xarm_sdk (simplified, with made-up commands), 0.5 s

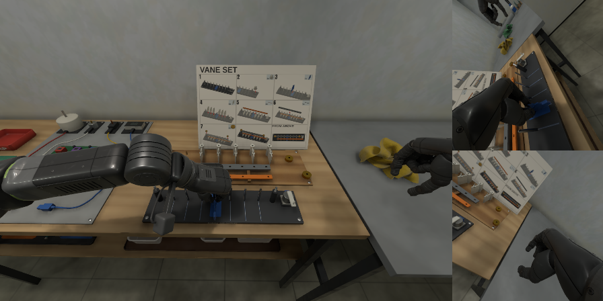R 400 -383 972, 0 -1 -100, 100 -1 0, 21, tips 15 21 124, 15 72 125, 6 43 74, -10 40 66, -21 39 59. L 421 25 867, 22 1 -98, -17 98 -3, 0, tips 15 -36 124, 17 -51 126, 7 -45 63, -10 -43 56, -22 -42 51. Base. Head 0 32. Camera 169 -2 1265, 74 0 -67, 0 -100 0
right.set_servo_cartesian([399.5, -383.3, 972.5, 180.0, 0.3, 89.3])
right.set_gripper_position(190)
right.move_thumb(15.1, 21.2, 124.5)
right.move_index(14.9, 72.1, 125.4)
right.move_middle(6.2, 43.2, 73.6)
right.move_ring(-10.1, 40.2, 66.1)
right.move_little(-21.2, 39.3, 59.3)
left.set_servo_cartesian([421.0, 24.7, 866.7, -178.5, 12.5, -169.7])
left.set_gripper_position(0)
left.move_thumb(15.0, -36.2, 124.4)
left.move_index(16.7, -51.1, 125.5)
left.move_middle(6.7, -44.8, 62.8)
left.move_ring(-10.3, -43.0, 56.0)
left.move_little(-22.0, -41.8, 51.0)
base.move(0.0, 0.0, 0.0)
head.move(0.0, 32.1)

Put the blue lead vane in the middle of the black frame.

right.set_servo_cartesian([399.4, -383.2, 972.6, 180.0, 0.3, 89.3])
right.set_gripper_position(188)
right.move_thumb(15.3, 20.8, 124.5)
right.move_index(14.8, 71.7, 125.4)
right.move_middle(6.1, 43.3, 73.9)
right.move_ring(-10.2, 40.2, 66.3)
right.move_little(-21.0, 38.8, 59.3)
left.set_servo_cartesian([420.8, 24.7, 866.8, -178.4, 12.6, -169.7])
left.set_gripper_position(90)
left.move_thumb(15.5, -26.1, 123.7)
left.move_index(15.1, -65.4, 125.0)
left.move_middle(6.7, -43.7, 68.8)
left.move_ring(-10.3, -43.0, 59.0)
left.move_little(-22.0, -41.8, 54.0)
base.move(-0.2, 0.2, 0.0)
